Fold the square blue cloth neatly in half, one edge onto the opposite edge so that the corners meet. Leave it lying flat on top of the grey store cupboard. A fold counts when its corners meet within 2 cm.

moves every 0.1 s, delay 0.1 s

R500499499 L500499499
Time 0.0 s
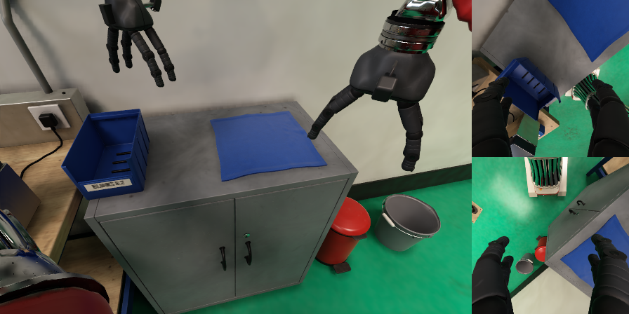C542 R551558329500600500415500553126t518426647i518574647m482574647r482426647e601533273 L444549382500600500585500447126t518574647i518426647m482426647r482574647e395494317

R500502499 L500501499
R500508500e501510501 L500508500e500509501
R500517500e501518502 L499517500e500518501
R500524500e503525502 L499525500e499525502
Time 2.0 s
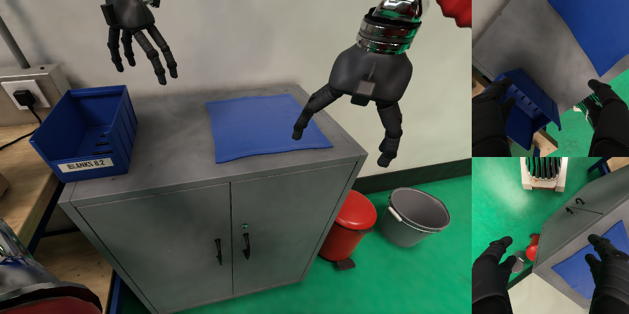C542 R541557330500600507410497544117t518434647i518567647m482567647r482433647e598527272 L447549385502600508587502451117t518566647i518434647m482434647r482566647e394493315

R465504525511485500500t500507500i500489500m500489500r500511500e481489509 L525506530512493496500t500493500i500510500m500510500r500490500
R467508524510486500500t500505500i500489500m500489500r500511500 L523510528511493496500t500495500i500511500m500511500r500489500
R466508525510485500500t500505500i500489500m500489500r500511500 L524510530512493496500t500495500i500511500m500511500r500489500
R467509524511485500500t500506500i500489500m500489500r500511500 L524512529512493496500t500494500i500511500m500511500r500489500
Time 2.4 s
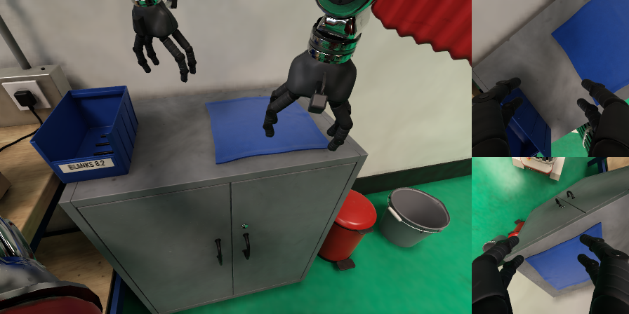C542 R527560341498598521403493523094t518443647i518553647m482553647r482447647e590523276 L457553398505597523592505461094t518557647i518447647m482447647r482553647e401492320

R468510522511486500500t500507500i500489500m500489500r500511500 L522513527512493496500t500493500i500511500m500511500r500489500
R468512522511486500500t500508500i500489500m500489500r500511500 L522515527512493496500t500492500i500512500m500512500r500488500
R470513522510486500500t500508500i500489500m500489500r500511500 L522517527512493496500t500492500i500512500m500512500r500488500
R472514521510485500500t500509500i500489500m500489500r500511500 L522519526512493496500t500491500i500512500m500512500r500488500
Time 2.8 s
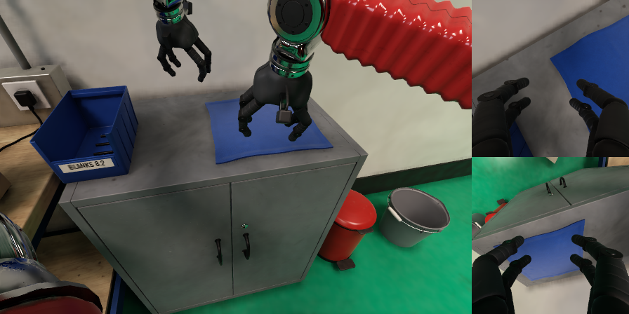C542 R514565351492594534400491501072t518452647i518540647m482540647r482460647e582527280 L466559411506592539596506472072t518548647i518460647m482460647r482540647e409491325

R474514519511486500500t500509500i500495500m500495500r500505500e488510506 L521519524512493496500t500491500i500505500m500505500r500495500
R475515517511486500500t500509500i500495500m500495500r500505500 L519521523512493496500t500491500i500505500m500505500r500495500e521504513
R477514516511486500500t500509500i500496500m500496500r500504500 L516521522512493496500t500491500e516511515
R479516515511485500500t500505500 L516523520513493496500t500495500e512517516
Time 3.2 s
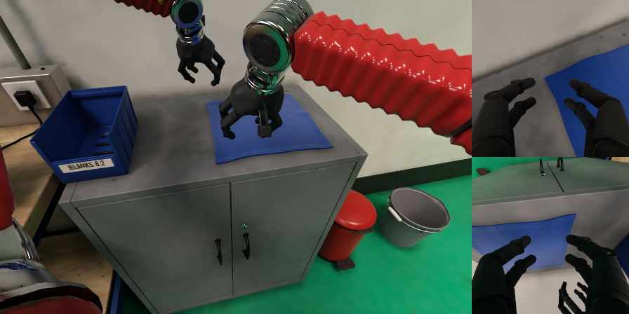C542 R503572359484588545402493480053t518463647i518532647m482532647r482468647e576531283 L475568422506584554598505482053t518537647i518468647m482468647r482532647e419491330

R481517513510485499500t500506500 L514524517513493496500t500495500e508521516
R485514510509487500500t500504499i500495499m500495499r500505499 L512521513511494496500t500497499i500505499m500505499r500495499e505521514
R489511507508489500500t500507498i500490497m500490497r500510497 L508517510509495497500t500493498i500511497m500511497r500489497e507516511
R493509505506492500500t500501500i500501500m500501500r500499500 L505512506507496498500t500498500i500499500m500499500r500501500
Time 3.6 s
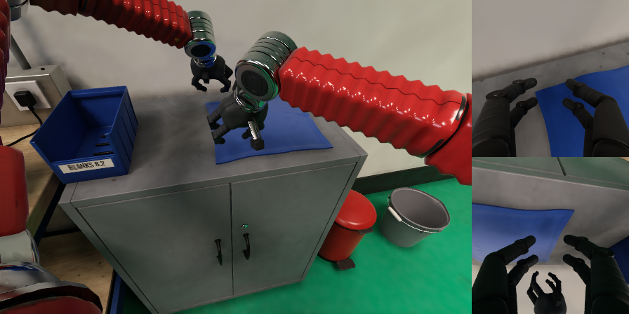C542 R495578365475582552408497460042t518470647i518528647m482528647r482472647e574537284 L480577429504574567600502492043t518531646i518472646m482472646r482528646e423499337

R496506503504495500500 L504508503506497498500i500496501m500496501r500504501
R498503501503497500500 L502504501
Ri500502500m500502500r500498500
hold
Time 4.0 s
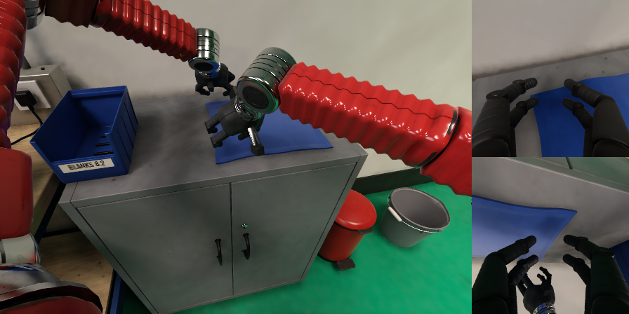C542 R494581366471579555412500453043t518470647i518529647m482529647r482471647e575541284 L482581431503569572600500496043t518529647i518471647m482471647r482529647e426502339

hold
R499498499
hold
R499497499 L499497499
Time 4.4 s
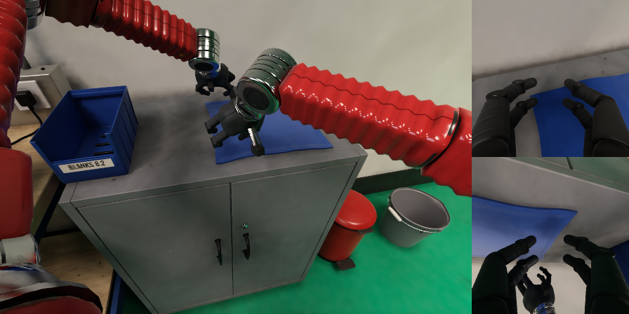C542 R494581366471579555412500453043t518470647i518529647m482529647r482471646e575541284 L482581431503569572600500496043t518529647i518470647m482470647r482530647e426502339

R499497498 L499496498
hold
L499498499
hold
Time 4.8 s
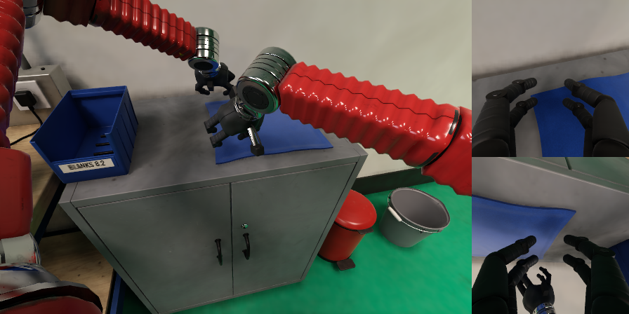C542 R494581366471579555412500453043t518470647i518529647m482529647r482471646e575541284 L482580430503569572600500496043t518529647i518470647m482470647r482530647e425502339

hold
R499502500 L500502500
R499507500 L500507501
R499513500 L500512501
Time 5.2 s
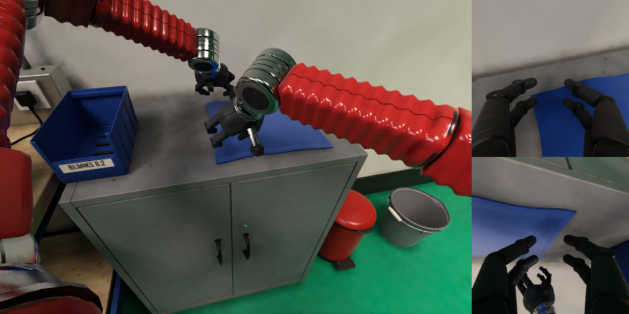C542 R494581366471579555412500453043t518470647i518529646m482529647r482471646e575541284 L482581431503569572600500496043t518529647i518470647m482470647r482530647e426502339

R500515500 L500516501
R500516500 L500516500
R499516499 L499515500
R499513499 L499512500
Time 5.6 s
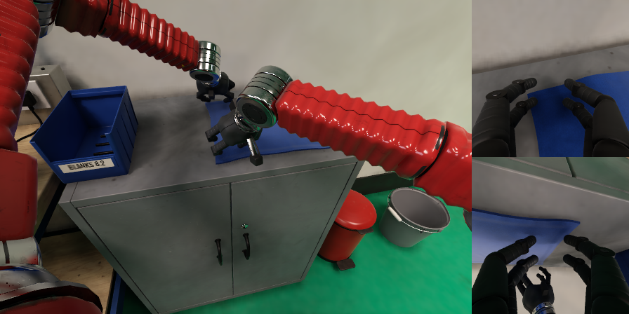C542 R494587366471579555412500453043t518470647i518529646m482529647r482471646e575544284 L482587431503569572600500496043t518529647i518470647m482470647r482530647e427505341

R499508499 L499509500
R500504499 L500504499
hold
hold
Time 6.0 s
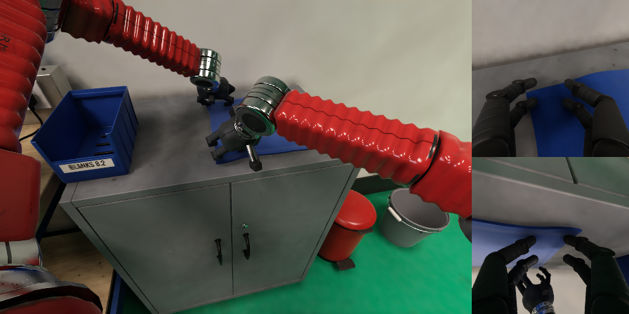C542 R493591367471578555412500453042t518470647i518529646m482529647r482471646e575547284 L482591432503569572600500496043t518529647i518470647m482470647r482529647e428507343

Rt500502500i500499501m500498500r500502500 Lt500498500i500502500m500502500r500498500
Rt500504499i500496500m500495499r500505499 Lt500497499i500504499m500504499r500496499
R501502500t500512497i500485497m500484496r500516496 L500502499t500492498i500512497m500512497r500488497
Rt500518494i500475492m500475492r500525492 Lt500499500i500501500m500503500r500498500
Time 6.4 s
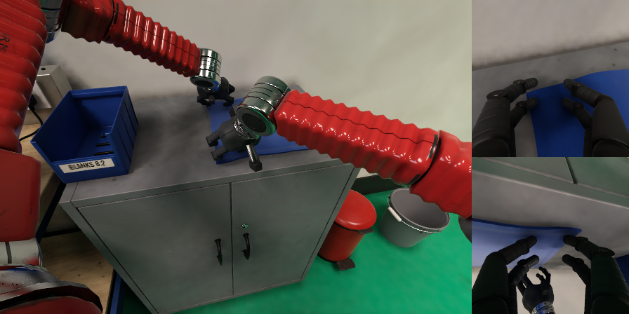C542 R493591366471578555412500453039t518472646i518528646m482526646r482474646e575547284 L482591432503569572600500496038t518527646i518473646m482472646r482528646e428507343

Rt500520493i500472489m500473490r500527490 Lt500496499i500506499m500505499r500494499
Rt500515495i500481493m500482493r500518493 L501501500t500501501i500498501m500498501r500502501
R500499501t500507500i500494500m500495500r500505500 L501501500t500498501i500501501m500502501r500499501
R501498501t501503501i500499502m500500502r500500502 Lt500498501i500501501r500498501
